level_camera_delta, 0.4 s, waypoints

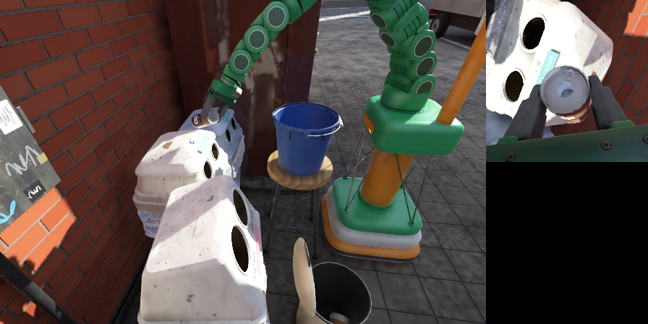R -129 383 805, -54 82 -19, -68 -56 -47, 51. Camera 1305, -2 59 80, 100 3 0

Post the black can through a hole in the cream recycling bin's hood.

R542508468531453509498
